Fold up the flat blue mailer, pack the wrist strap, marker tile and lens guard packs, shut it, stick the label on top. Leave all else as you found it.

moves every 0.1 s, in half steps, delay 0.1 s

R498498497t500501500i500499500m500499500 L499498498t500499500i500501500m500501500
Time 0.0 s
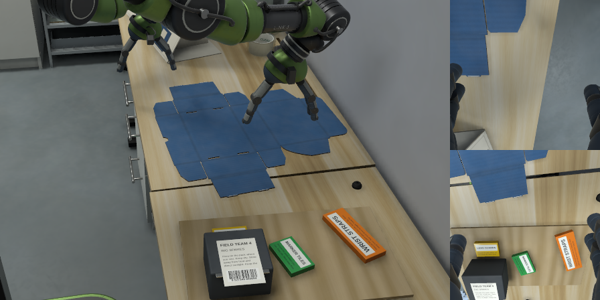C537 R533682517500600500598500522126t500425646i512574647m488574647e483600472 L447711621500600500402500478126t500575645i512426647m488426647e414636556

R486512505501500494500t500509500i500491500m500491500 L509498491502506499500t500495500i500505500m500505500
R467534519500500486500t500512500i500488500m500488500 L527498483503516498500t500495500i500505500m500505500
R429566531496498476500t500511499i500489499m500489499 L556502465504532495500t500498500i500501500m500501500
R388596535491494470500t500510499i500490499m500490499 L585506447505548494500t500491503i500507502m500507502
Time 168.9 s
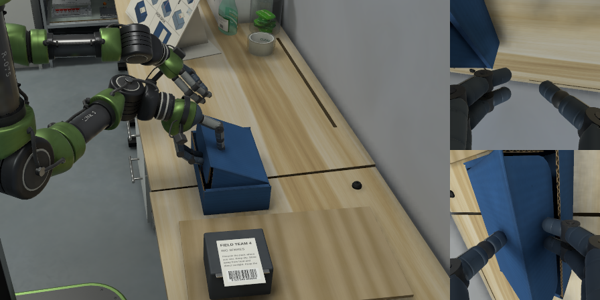C537 R494708517554584510417555492039t500472646i512527647m488528647e418653432 L489703574572570499492510599030t500524645i512477647m488478646e368649536

R493514497501500494500i500498500
Rt500506498i500496499m500494498
hold
hold
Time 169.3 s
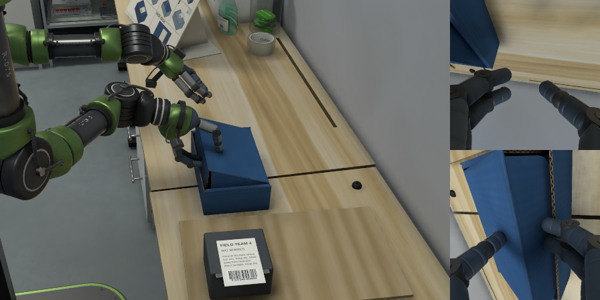C537 R493710517556582511418557492038t500472645i512526646m488527647e418653432 L489703574572570499492510599030t500524645i512477647m488478646e368649536

Rt500506499m500496499
hold
R500498500499502508500
R504494502494502529500
R506490505489502554500
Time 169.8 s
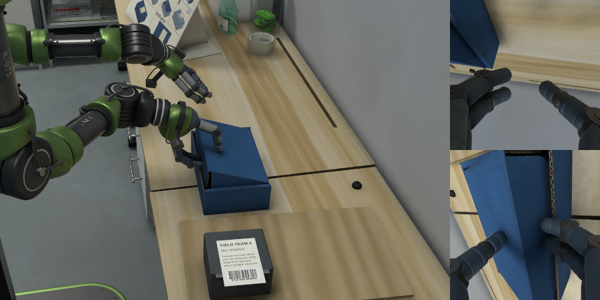C537 R493710517556582510418557492037t500472645i512525646m488526646e418653432 L489703574572570499492510599030t500524645i512477647m488478646e368649536

R505492507486500574500
R501498504487500582500
R498504504488498580500i500497499m500495499
R497512502489498571500t500504500i500497500
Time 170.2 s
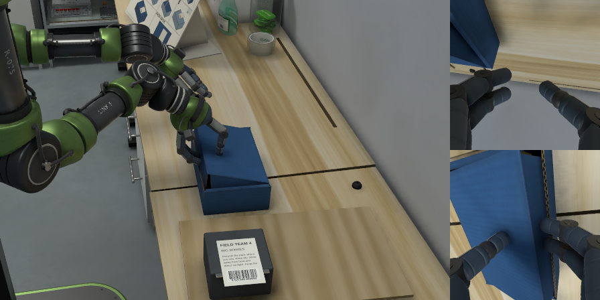C537 R493710517528596504405528491033t500475645i512524646m488525646e421653438 L489703574572570499492510599030t500524645i512477647m488478646e368649536

R494518502492498552500
R494522502495498535500t500503500i500499500m500498500
R494522499t500496501i500504501m500504501
R496518498t500495501m500504501
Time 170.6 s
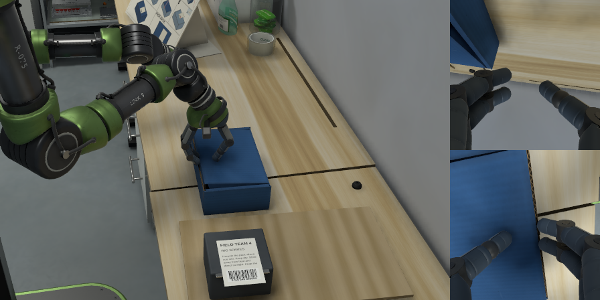C537 R492712518497600499401497489028t500477645i512522646m488522645e427652446 L489704574571570499492510599030t500524645i512477647m488478646e368649536

R496512498t500494501
Rt500495501
Rt500495501
hold
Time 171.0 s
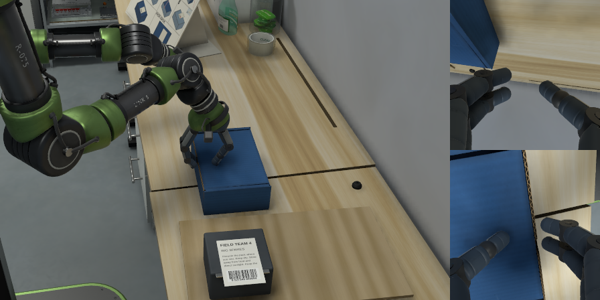C537 R492714518493600499401493489034t500474645i512525647m488525646e427652447 L489703574572570499492510599030t500524645i512477647m488478646e368649536

hold
R497478500t500490501i500506500m500506500 L505496494491504509500i500501500
R495454496500502500500t500485500i500510500m500510500 L514494488482506515500t500496499i500504499m500503500
R499424488501514509500t500489500 L527490476468512527500t500498500i500502500m500501500
R505412472502528520500t500498500i500505500m500505500 L535488463457516536500t500496499i500503499m500503499
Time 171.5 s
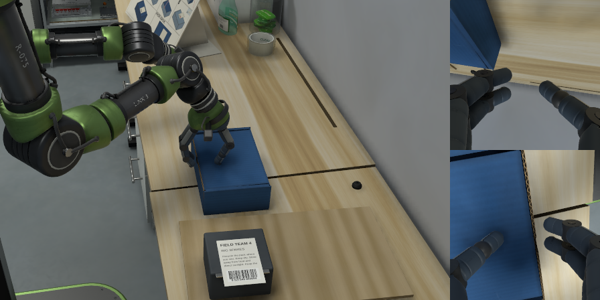C537 R492712518493600499401493489048t500465646i512530647m488530646e427652447 L489703574569572496492512599028t500523645i512478646m488478646e369649537

R521424429506544533500 L543486453450520543500t500501500i500499500m500499500
R535448383509556540500t500503500 L546486448445522546500t500501501m500500501
R542472348512562545500 L547486445443522548500t500501501i500499501m500499501
R545488334513566547500 L550484445441522549500
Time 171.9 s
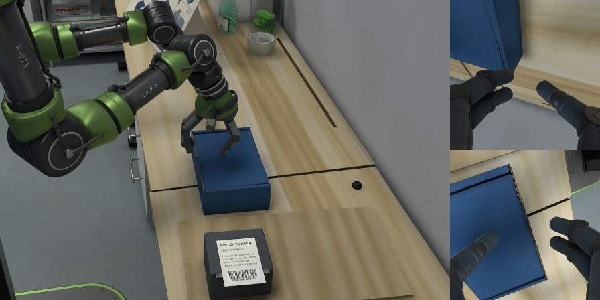C537 R494701510480598504402480507055t500463646i512535647m488535646e429652446 L495702568553580473495534594026t500522645i512479646m488479646e384652540

R544496330515568548500 L548486447441522549500
R543500328516568547500 L548486449443522548500
R543502328519568545500 L542488458451518542500
R543502328524566542500 L533490467460514533500
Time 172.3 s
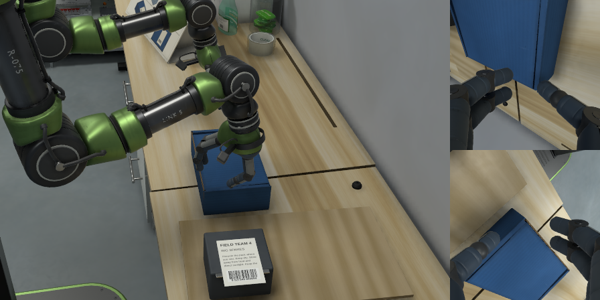C537 R500699485461589522419455537054t500463646i512535647m488535646e431652441 L502701559528578444493560580026t500522645i512479647m488479647e406652547

R542502326531566537500 L521492478475510523500
R539504326535566532500
R538504324538568530500
R536504323540568528500 L499498498498500501500
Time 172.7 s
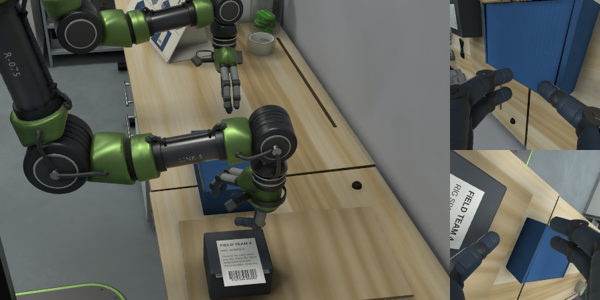C537 R507700460456575550447433552054t500463646i512535647m488535646e436652436 L506700554513570430488571569026t500522645i512479647m488479647e419649552

R537508320541568527500
R535514324540566526500
R525522362537560521500
R514528412530550515500
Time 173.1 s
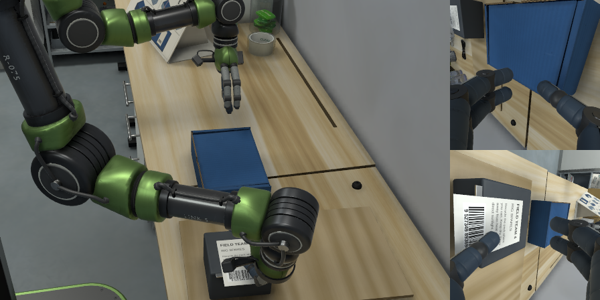C537 R513700434469554578477416549054t500463646i512535647m488535646e445649427 L506700554512570429488572569026t500522645i512479647m488479647e420649552

R503524459521534509500
R498514484
hold
R497500500500504500500
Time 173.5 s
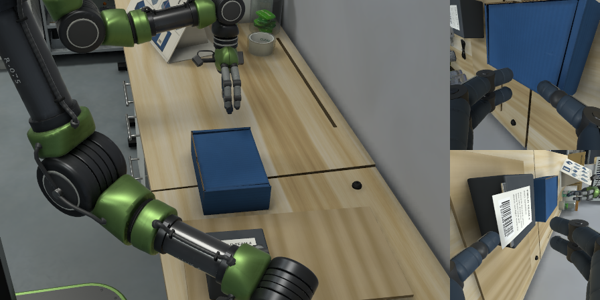C537 R515704423484541590493409540054t500463646i512535647m488535646e448647420 L506700554512570429488572569026t500522645i512479647m488479647e420649552

hold
hold
hold
hold
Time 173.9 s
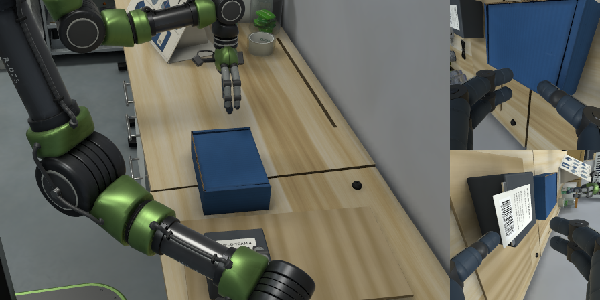C537 R515704423486540590494409540054t500463646i512535647m488535646e448647420 L506700554512570429488572569026t500522645i512479647m488479647e420649552

hold
R498500504 L497498502
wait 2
R497498502
hold
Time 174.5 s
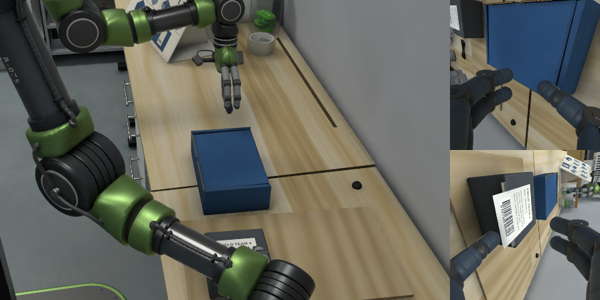C537 R515704423486541590494409540054t500463646i512535647m488535646e448647420 L506700554512570429488572569026t500522645i512479647m488479647e420649552

hold
R497498500
R495510496t500505500i500495500m500495500
R490532490
R488550494t500505500i500495500m500495500
R489554505t500506500i500495500m500495500
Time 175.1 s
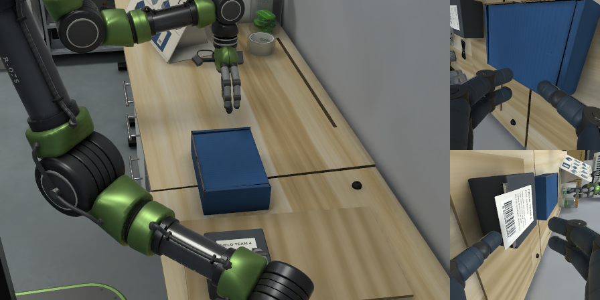C537 R515706423486541590494409540048t500467646i512532647m488532647e448647420 L506700554512570429488572569026t500522645i512479647m488479647e420649552

R491546521t500506500i500495500m500495500
R490532531t500506500i500495500m500495500
R491518533t500506500i500495500m500495500
R494508529t500506500i500495500m500495500
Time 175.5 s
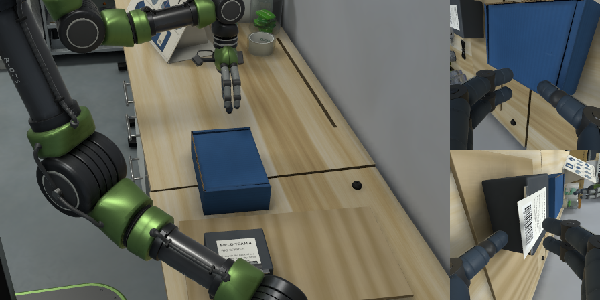C537 R514713425485540590494408540036t500473646i512526647m488526646e448647420 L506700554512570429488572569026t500522645i512479647m488479647e420649552

R495502521t500506500i500495500m500495500
R497500510t500506500i500495500m500495500
Rt500506500i500495500m500495500
R499498498t500506500i500495500m500495500
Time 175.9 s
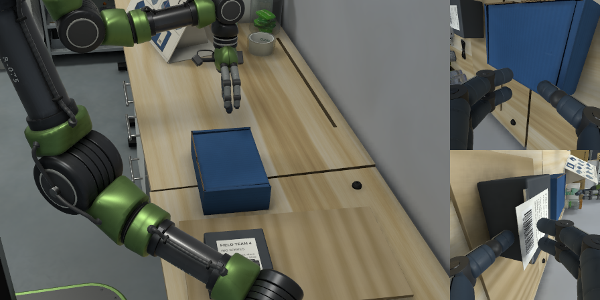C537 R513714428486541590494409540023t500481646i512520647m488521646e447648422 L506700554512570429488572569026t500522645i512479647m488479647e420649552

Rt500506500i500495500m500495500
R499496496t500506500i500495500m500495500
Rt500506500i500495500m500495500
Rt500506500i500494500m500495500
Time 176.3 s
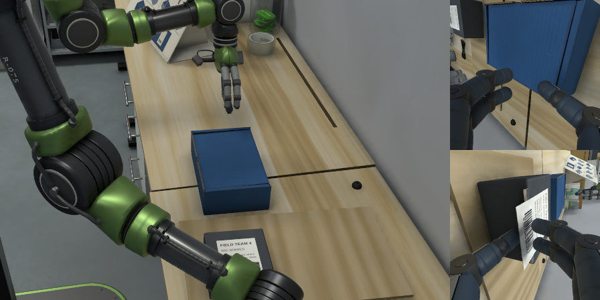C537 R513714428486541590494409540010t500488646i512515647m488515647e447648422 L506700554512570429488572569026t500522645i512479647m488479647e420649552

R499498498t500505500i500494500m500495500
R499498498i500494500m500495500
Ri500499500m500495500
Rt500505498i500496498m500497499
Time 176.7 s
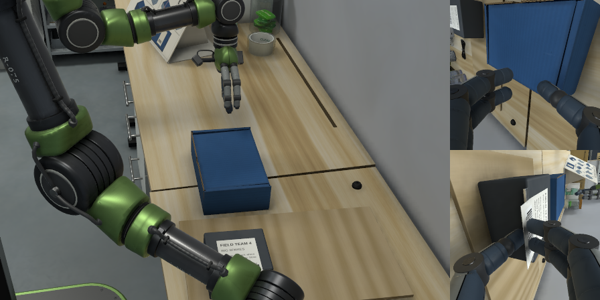C537 R513714427486541590494409540000t500493646i512510648m488510647e447648421 L506700554512570429488572569026t500522645i512479647m488479647e420649552

R497494500t500512494i500492496m500493496
R497488500t500517491i500487494m500489494
R497478502t500516491i500487494m500488494
R497466507i500486494
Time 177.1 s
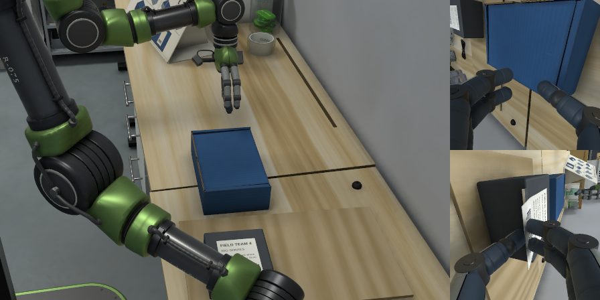C537 R513714427486540590494409540000t500495645i512509647m488509646e447648421 L506700554512570429488572569026t500522645i512479647m488479647e420649552

R497452517492500499500m500488495
R494438526480502497500t500514493
R492428537469502495500
R491420546467500494500
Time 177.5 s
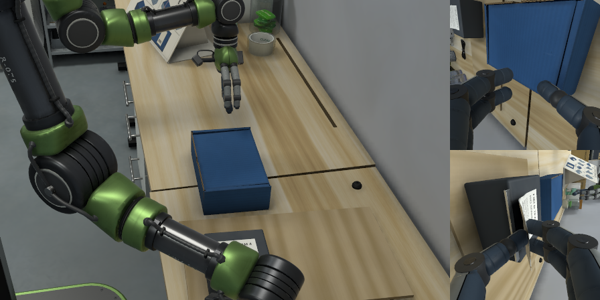C537 R513708429486544589493410543000t500496644i512508647m488508646e443649424 L506699554512570429488572569026t500522645i512479647m488479647e420649552

R490418549472500495500
R489416547
R492420540496500498500
R492424530508500501500
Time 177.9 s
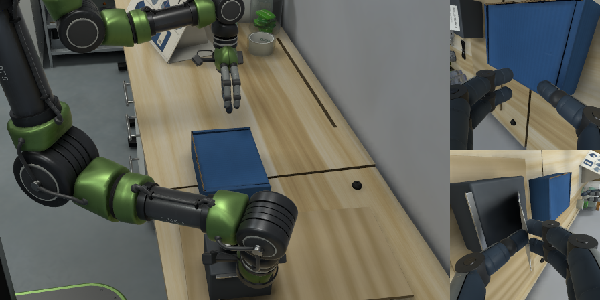C537 R512696436488558581491418557000t500496644i512508647m488508646e436651430 L506700554512570429488572569026t500522645i512479647m488479647e420649552

R495438521514500502500
R495458511
hold
hold
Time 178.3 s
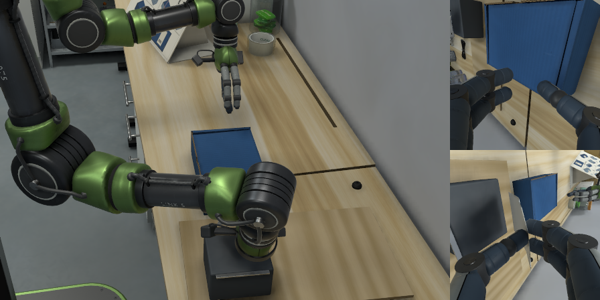C537 R511686440488554583492416554000t500496644i512508647m488508646e435652430 L506700554512570429488572569026t500522645i512479647m488479647e420649552

R498496501
hold
hold
R500500524504512499500
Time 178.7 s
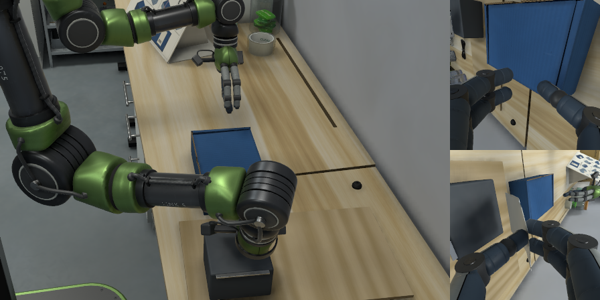C537 R511685440487553584492415553000t500496644i512508647m488508646e436651430 L506700554512570429488572569026t500522645i512479647m488479647e420649552

R502504552506526498500
R506508591510548498500t500513494m500487494
R507510625514566495500
R508510646517580496500
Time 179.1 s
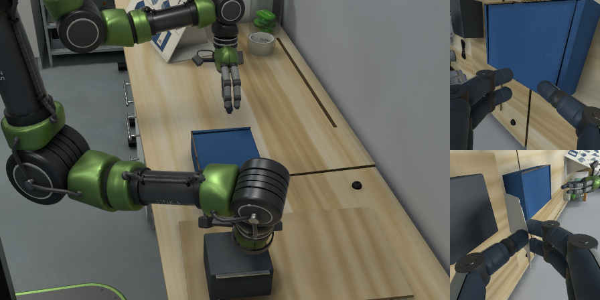C537 R512686446496551586497414551000t500496645i512508647m488508646e431652432 L506700554512570429488572569026t500522645i512479647m488479647e420649552

R504510659518586495500
R496510662519588496500
R485512660518588495500
R473512653517582493500
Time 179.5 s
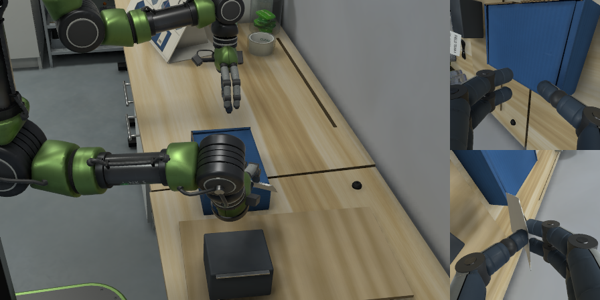C537 R515688469533545583515411542000t500496645i512508647m488508646e412653436 L506700554512570429488572569026t500522645i512479647m488479647e420649552

R460510645515578490500
R450508638514572488500
R442506634512568486500
R436508635511564485500
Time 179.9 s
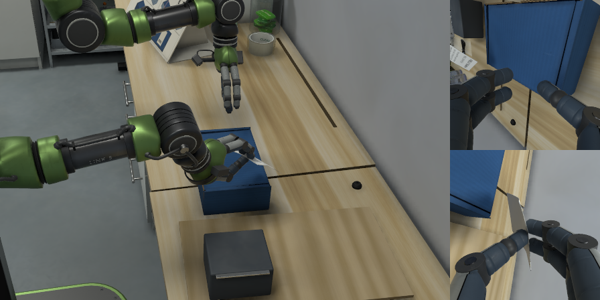C537 R512690491567538564526408527000t500496645i512508647m488508646e399650427 L506700554512570429488572569026t500522645i512479647m488479647e420649552

R431512639511564485500
R430514640511564485500
R442518612511560488500
R458522576509552489500
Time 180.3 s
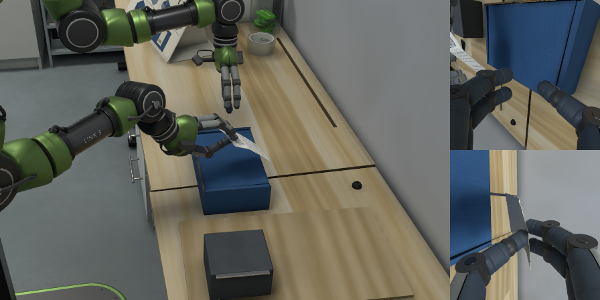C537 R503692511587530539527405514000t500496645i512508647m488508646e410652422 L506700554512570429488572569026t500522645i512479647m488479647e420649552

R475518537506538491500
hold
hold
hold
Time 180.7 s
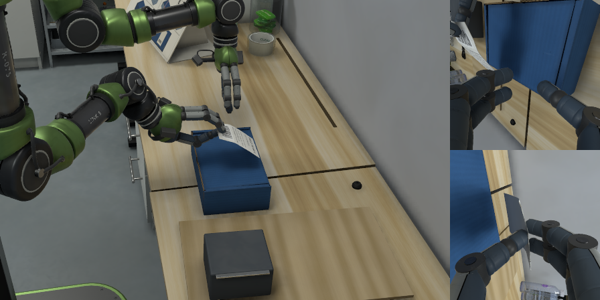C537 R498695520595524518524403505000t500496645i512508647m488508646e418653431 L506700555512570429488572569026t500522645i512479647m488479647e420649552

R499500498
hold
R498502501 L500500497
R498516501 L507500483
